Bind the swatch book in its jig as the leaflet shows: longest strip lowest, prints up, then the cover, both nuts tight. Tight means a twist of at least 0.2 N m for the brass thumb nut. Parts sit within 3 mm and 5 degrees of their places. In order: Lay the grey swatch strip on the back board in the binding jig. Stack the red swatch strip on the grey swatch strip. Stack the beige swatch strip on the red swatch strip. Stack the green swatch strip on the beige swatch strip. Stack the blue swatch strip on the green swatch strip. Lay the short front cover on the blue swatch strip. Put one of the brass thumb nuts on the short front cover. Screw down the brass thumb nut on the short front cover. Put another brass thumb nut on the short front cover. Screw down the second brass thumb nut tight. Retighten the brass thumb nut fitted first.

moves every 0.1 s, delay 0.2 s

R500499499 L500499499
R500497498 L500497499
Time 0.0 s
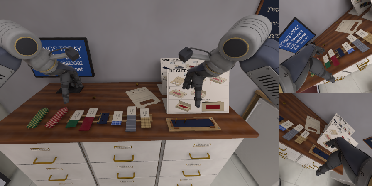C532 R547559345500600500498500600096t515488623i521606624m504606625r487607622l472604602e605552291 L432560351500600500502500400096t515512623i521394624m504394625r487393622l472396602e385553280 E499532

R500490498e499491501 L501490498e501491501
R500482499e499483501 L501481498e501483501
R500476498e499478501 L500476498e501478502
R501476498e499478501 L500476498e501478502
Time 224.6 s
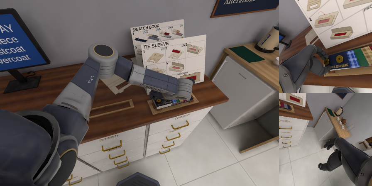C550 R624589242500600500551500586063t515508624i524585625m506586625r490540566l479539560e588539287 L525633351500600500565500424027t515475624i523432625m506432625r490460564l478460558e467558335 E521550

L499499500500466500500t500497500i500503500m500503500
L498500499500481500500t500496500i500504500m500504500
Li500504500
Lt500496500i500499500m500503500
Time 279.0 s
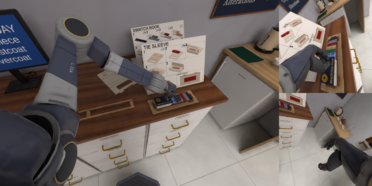C550 R624589243500600500551500586063t515508624i524585625m506586625r490540566l479539560e588539289 L538632355505600504429506430001t520460622i523442624m505447621r490459558l479460552e452538335 E521550

L496493502t495504500i500498500m500493502r500501504l501502503e497498499
Lt496509502i501495501m500492502r500501508l500501505e496501500
Lt497510502i500495501l500501504
Lt499506502r500499504
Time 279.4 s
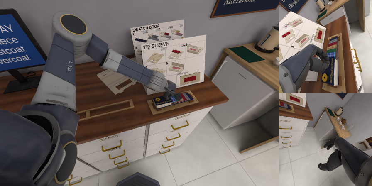C550 R624589243500600500551500586063t515508624i524585625m506586625r490540566l479539560e588539287 L537630354504600504429505430001t518460622i523443624m506444624r490460559l479460553e450536333 E521550

Lt500502500i500499500r500500502l500500502
Lr500500501
Lr500500501l501500502
hold
L499499498
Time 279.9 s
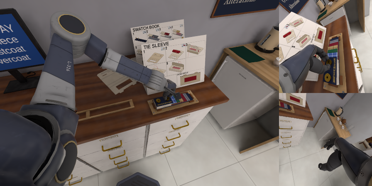C550 R624589242500600500551500586063t515508624i524585625m506586625r490540566l479539560e588539287 L537629354504600504429505430015t515469624i524438625m506438625r490460566l478461558e450536333 E521550

hold
hold
hold
L500500499500486500500t500498500i500501500m500501500
L500500499500472500500t501489497i499505499m500505498r500500498l500500499e517511503
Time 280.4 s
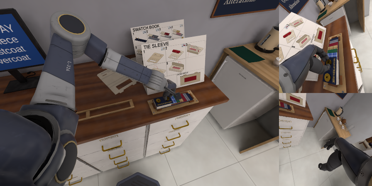C550 R624589242500600500551500586063t515508624i524585625m506586625r490540566l479539560e588539287 L537629354504600504429505430016t515469624i524438625m506438625r490460566l479461559e450536333 E521550

L500500498500468500500t500498500i500501500m500501500r500500499l500500501
L501499498500467500500t501489497i499505498m500505498r500500498l500500499e529509501
L501499499501467500500t499503502i501500501m500500502r500500501l500500501
L500500499501467500500t500497499i500502499m500502499r500499500l500500499e532510498
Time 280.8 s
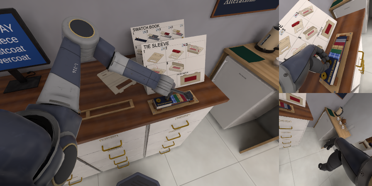C550 R624588242500600500551500586063t515508624i524585625m506586625r490540566l479539560e588539287 L537629354502600504460505408007t516463623i523440625m506441624r490460565l479461559e455539334 E521550

L500500499500467500500t499506502i501499501m500498501r500500501l500500501
L500500498500469501500e531511495
L499503499500481501500
L499507499500494500500
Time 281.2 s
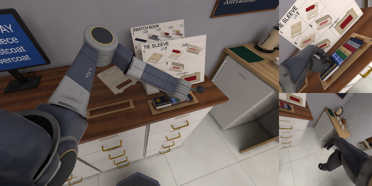C550 R624589242500600500551500586063t515508624i524585625m506586625r490540566l479539560e588539287 L538629354500600505509505401006t515463624i524442625m506442624r490460565l478461559e468544333 E521550

L498509499
L498510499
L498514498i500499501
L498517498499503501500i500498501m500499501
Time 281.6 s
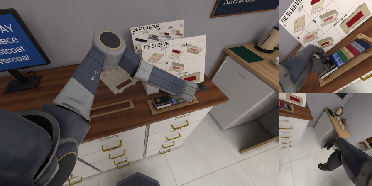C550 R624589242500600500551500586063t515508624i524585625m506586625r490540566l479539560e588539287 L538631355499600506521506402009t515466624i524442625m506441625r490460566l478461560e474547333 E521550

L498517498498514501500t500499500e493501502
L497517497497527501500i500496502m501498502e478497505
L497517497497533501500m501497502e471497506
L497517497497535501500i501496502m501496502e473497504
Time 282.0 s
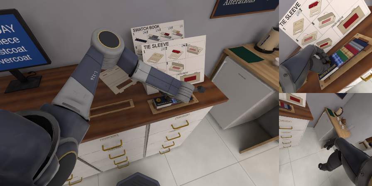C550 R624589243500600500551500586063t515508624i524585625m506586625r490540566l479539560e588539289 L538631356500600509507508401008t516467625i523443624m506443624r490460566l478461560e473546335 E521550

L498517497497535502500t497498499i502496502m500495502e472497503
L498517497497535502500i502496502m500495503e473499502
L497516499498535502500t494500500i501499500e476498501
L496515500499532501500t493502501m501493505e482497500
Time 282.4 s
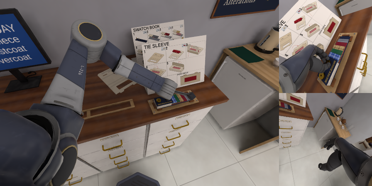C550 R624589243500600500551500586063t515508624i524585625m506586625r490540566l479539560e589539289 L539631356503600506459507409007t519464624i524439626m506444623r490460566l478461560e461541336 E521550

L496515500499520500500t492503501i500502499m501491506
Lt491504501i500502499m501489506
L496515501499502501500t490505501i499502499m502488507
Lt489505501m502486507
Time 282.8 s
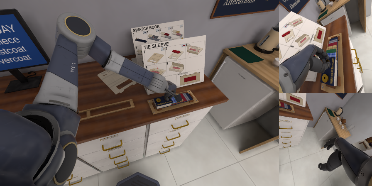C550 R624589243500600500551500586063t515508624i524585625m506586625r490540566l479539560e589539289 L539632355505600505429507430004t520462623i524439626m506446622r490460566l478461560e453537335 E521550

Lt488506502m502485508
L496514502t487506501i500501500m502484508
L495512502t486507501m502483508
L495509502t486508501m502482508
L496504502t490507501m502481508e495505501
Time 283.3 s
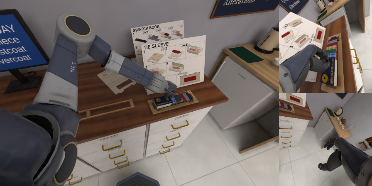C550 R624589243500600500551500586063t515508624i524585625m506586625r490540566l479539560e588539289 L539632355504600505429506430004t519462624i524440625m506446623r490460566l478461560e453537335 E521550

L496498502t496507500i500497500m501477508e491506501
L497495502t506501500m501476507e492504501
L498496500t509499500m501480505
Lt509497500m499505498
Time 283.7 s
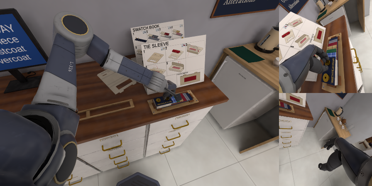C550 R624589243500600500551500586063t515508624i524585625m506586625r490540566l479539560e588539288 L537630355503600504429505430016t505471625i524440625m507439626r490460566l478461560e451537334 E521550

Lm499514495
Lm499514495
Lm500508497
L499499500m500503499
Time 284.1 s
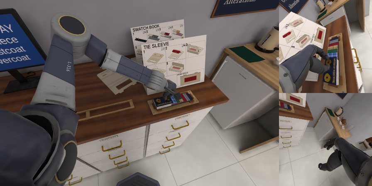C550 R624589242500600500551500586063t515508624i524585625m506586625r490540566l479539560e588539287 L537630354504600504429505430020t514469625i524438626m507430628r490460566l478461560e450537333 E521550

L499496501498500502500
L498490500496500504500e503493498
L493481497e491492497
L487476496e480493496
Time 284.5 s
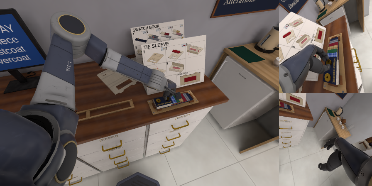C550 R624589242500600500551500586063t515508624i524585625m506586625r490540566l479539560e589539287 L537629354502600503429504430016t515469625i524438626m507437626r490460566l478461560e450536333 E521550

L489482497e480505499
L495494498e484521504
Le488529506
Le489529505
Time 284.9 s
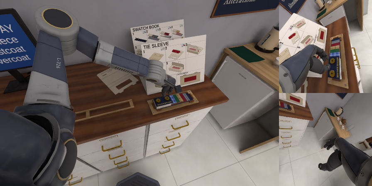C550 R624589242500600500551500586063t515508624i524585625m506586625r490540566l479539560e588539287 L534620354500600501428501430016t515469625i524438626m507437626r490460566l478461560e444534332 E521550

L493492498t500507500i500493500m500493500e482524501
L478475494t500516500i500485500m500485500e471504494
L463465491t500516500i500485500m500485500
L453468489e453488480
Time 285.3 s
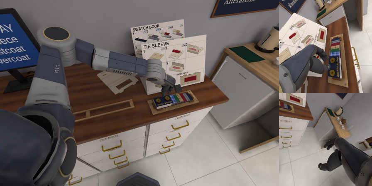C550 R624588242500600499551500586063t515508624i524585625m506586625r490540566l479539560e588539287 L532619353500600500428500430019t515470625i524436626m507436625r490460566l478461560e437545333 E521550

L453479489e452500478
L460488491e459512480
L470495494e471519485
L481499496
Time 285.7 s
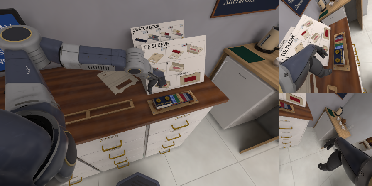C550 R624589242500600500551500586063t515508624i524585625m506586625r490540566l479539560e589539287 L515606350501600501428501430049t515486625i524421626m507421626r490460566l478461560e418542325 E521550

L490500497
hold
hold
hold
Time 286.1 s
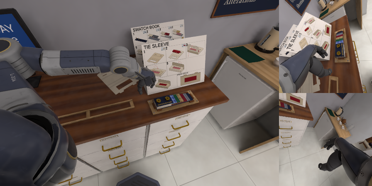C550 R624589243500600499551500586063t515508624i524585625m506586625r490540566l479539560e589539287 L506605348500600501428501430050t515486625i524421626m507421626r490460566l478461560e408547320 E521550

hold
hold
hold
hold
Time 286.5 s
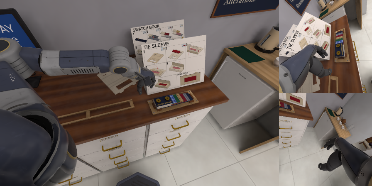C550 R624589242500600500551500586063t515508624i524585625m506586625r490540566l479539560e589539287 L505605348500600500428500430050t515486625i524421626m507421626r490460566l478461560e408547320 E521550

hold
hold
hold
hold
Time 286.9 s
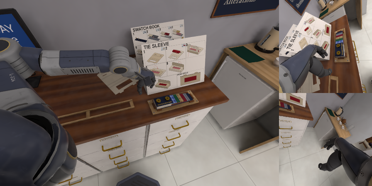C550 R624589242500600500551500586063t515508624i524585625m506586625r490540566l479539560e589539287 L506605348500600500428500430050t515486625i524421626m507421626r490460566l478461560e408547320 E521550

hold
